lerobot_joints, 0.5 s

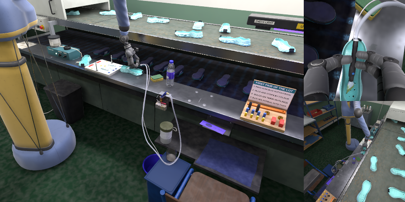R joints 9 94 -68 98 -40 -25 -64, 257 -905 817, -12 -38 -92, -94 34 -2, 6, tips 0 -17 158, 15 12 159, -15 12 159. Torso joints 912. Base. Camera -1419 -1101 1562, 83 3 -55, 4 -100 1
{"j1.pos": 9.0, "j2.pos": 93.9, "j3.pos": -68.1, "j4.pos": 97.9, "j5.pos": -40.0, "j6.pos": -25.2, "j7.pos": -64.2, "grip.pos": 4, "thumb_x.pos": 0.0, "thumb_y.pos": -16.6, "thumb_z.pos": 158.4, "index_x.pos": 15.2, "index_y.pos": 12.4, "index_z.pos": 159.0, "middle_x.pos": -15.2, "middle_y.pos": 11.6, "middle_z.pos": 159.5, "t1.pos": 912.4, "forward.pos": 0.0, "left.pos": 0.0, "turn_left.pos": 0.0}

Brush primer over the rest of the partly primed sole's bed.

{"j1.pos": 9.4, "j2.pos": 93.3, "j3.pos": -67.3, "j4.pos": 99.7, "j5.pos": -41.8, "j6.pos": -27.0, "j7.pos": -62.7, "grip.pos": 0, "thumb_x.pos": 0.0, "thumb_y.pos": 1.3, "thumb_z.pos": 147.3, "index_x.pos": 15.2, "index_y.pos": -2.3, "index_z.pos": 150.1, "middle_x.pos": -15.2, "middle_y.pos": -0.5, "middle_z.pos": 153.2, "t1.pos": 912.4, "forward.pos": 0.0, "left.pos": 0.0, "turn_left.pos": 0.0}
